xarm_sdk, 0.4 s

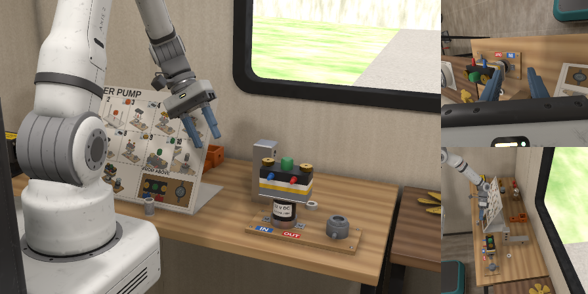R 455 -51 212, -15 -53 -83, -10 85 -52, 41. Base. Camera -508 -542 566, 85 40 -33, 43 -90 1
arm.set_servo_cartesian([455.3, -51.3, 212.1, -147.8, -10.3, -179.7])
arm.set_gripper_position(319)
base.move(0.0, 0.0, 0.0)

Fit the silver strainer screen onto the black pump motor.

arm.set_servo_cartesian([445.0, -13.6, 203.6, -144.9, -22.5, -152.2])
base.move(-0.2, 0.0, 0.0)
